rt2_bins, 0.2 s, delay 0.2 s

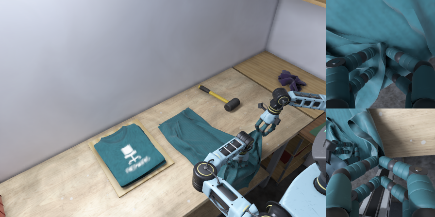R 420 -210 1045, 0 25 -97, -18 -95 -25, 0, tips 18 -9 129, 19 5 128, -19 5 128, -19 -5 128. L 415 -54 899, 5 -4 -100, -67 -74 0, 14, tips 19 15 130, 19 -15 129, -19 -15 129, -19 14 129. Base. Camera 1 625 2049, 61 -37 -71, -56 -83 -5

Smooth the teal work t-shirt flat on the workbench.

0 128 128 128 128 128 128 255 128 128 128 128 128 128 128 128 128 128 128 128 127 127 128 127 127 130 255 128 127 129 128 128 129 128 128 129 128 128 129 128 128 128
